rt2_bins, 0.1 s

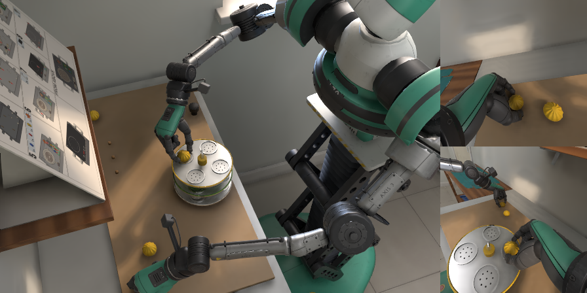R 436 -171 139, -16 39 -91, 93 37 0, 19, tips 15 24 124, 15 71 125, 6 44 69, -10 41 61, -22 40 55. L 654 74 30, 5 -42 -91, -99 -13 0, 28, tips 15 -17 124, 15 -76 126, 7 -44 74, -10 -41 66, -22 -39 59. Base. Camera 718 609 1152, -29 -57 -77, -89 45 0

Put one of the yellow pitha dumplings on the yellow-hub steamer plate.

0 128 128 128 128 128 128 192 128 126 128 128 130 128 128 128 128 128 128 128 128 128 128 128 128 128 128 128 128 184 128 127 128 128 129 128 128 128 128 128 128 128 128 128 128 128 128 128
